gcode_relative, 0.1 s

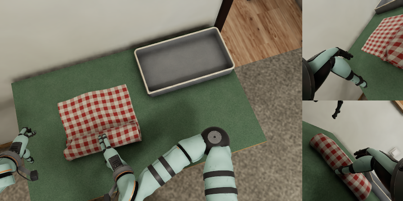R 496 3 76, 46 10 -88, 86 18 47, 75, tips 38 8 105, 19 97 101, 3 94 105. L 569 237 133, 8 -2 -100, -97 21 -9, 81, tips 13 8 104, 18 -85 106, 3 -87 105. Camera 304 -101 1041, 32 -8 -94, -28 -96 -1

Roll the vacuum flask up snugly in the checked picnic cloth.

T1 G91 G1 X0.0 Y0.0 Z0.0 A0.0 B0.0 C0.0 S32.7
T1 M100 (thumb) -9.9 19.9 -13.3
T1 M100 (index) 0.8 3.3 -4.2
T1 M100 (middle) 0.0 2.0 -1.7
